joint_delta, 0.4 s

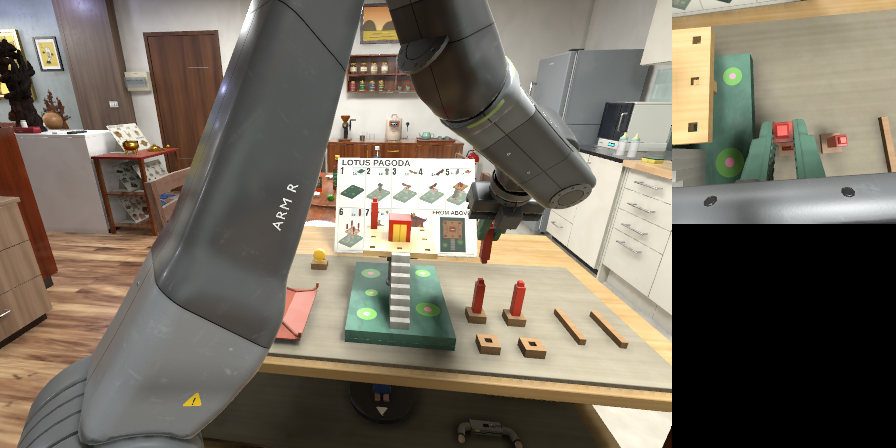R joints 54 36 84 -140 -45 -79, 532 -401 1061, 57 -1 -82, -2 -100 0, 15. Torso joints 473. Base. Camera -97 -183 1299, 93 11 -34, 11 -99 0

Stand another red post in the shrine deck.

R404497444442504645485 B500500500
